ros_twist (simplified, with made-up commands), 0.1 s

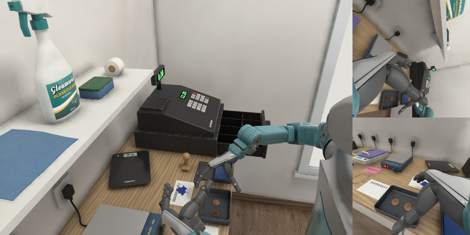R 425 -188 71, -2 59 -80, 100 4 0, 96, tips 15 -28 114, 21 117 118, 4 120 117. L 476 47 293, -8 -98 17, -89 14 43, 96, tips 15 12 123, 21 -106 124, 4 -106 125. Camera 374 503 747, 23 -84 -49, -97 -24 -4

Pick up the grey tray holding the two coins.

right_twist: {linear: {x: 0.004, y: 0.017, z: -0.096}, angular: {x: 0.00, y: 0.00, z: 0.00}}
right_gripper: {position: 0.096}
right_thumb: {thumb_x: 0.001, thumb_y: 0.022, thumb_z: 0.015}
right_index: {index_x: 0.000, index_y: -0.032, index_z: 0.012}
right_middle: {middle_x: 0.000, middle_y: -0.024, middle_z: 0.012}
left_twist: {linear: {x: 0.000, y: 0.000, z: 0.000}, angular: {x: 0.00, y: 0.00, z: 0.00}}
left_gripper: {position: 0.096}
left_thumb: {thumb_x: 0.000, thumb_y: 0.000, thumb_z: 0.000}
left_index: {index_x: 0.000, index_y: 0.000, index_z: 0.000}
left_middle: {middle_x: 0.000, middle_y: 0.000, middle_z: 0.000}
